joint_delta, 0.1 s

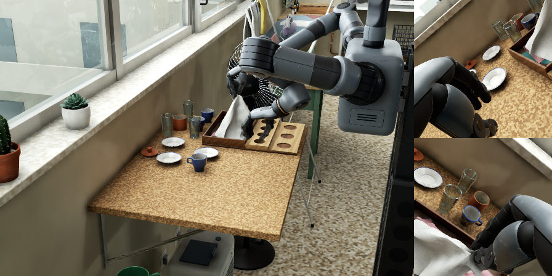R joints 84 100 -100 129 60 -38 62, 550 -287 169, -1 9 -100, 100 6 -1, 0, tips 14 39 123, 24 49 124, 6 51 126, -13 48 121. L joints 100 52 -100 139 -142 76 -65, 399 20 125, 20 -7 -98, -97 13 -21, 24, tips 17 -26 123, 25 -67 124, 6 -67 124, -14 -66 121. Torso joints 736. Base. Camera 91 1618 794, 27 -88 -39, -96 -29 0

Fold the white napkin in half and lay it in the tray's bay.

R500500500499500501499500t507534483i498481490m500486492r500500500 L499487505485505499497495t500496500i500504500m500504500r500505500 B500500500
